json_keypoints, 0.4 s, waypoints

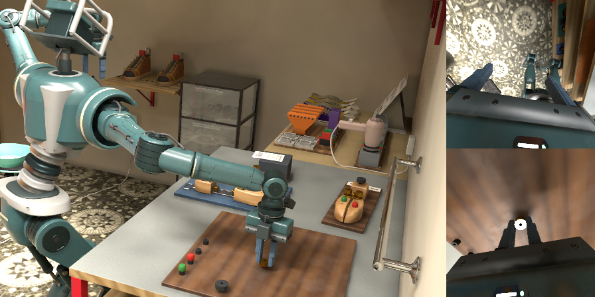R 171 -753 37, -1 0 -100, 33 -94 0, 23. L 301 288 316, 0 0 -100, 0 -100 0, 110. Base. Camera -756 -1481 728, 68 66 -32, 72 -69 7
{"right": {"points": [172.2, -752.5, 157.4, 163.9, -732.6, 37.5, 178.1, -772.8, 37.4]}, "left": {"points": [300.9, 288.2, 436.2, 300.9, 223.3, 316.2, 300.9, 353.3, 316.2]}, "base": [0.0, 0.0, 0.000]}

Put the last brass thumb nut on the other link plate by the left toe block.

{"right": {"points": [192.1, -726.9, 229.1, 178.0, -712.6, 109.2, 204.4, -740.5, 108.9]}, "left": {"points": [300.8, 288.5, 436.2, 300.8, 223.5, 316.2, 300.8, 353.5, 316.2]}}
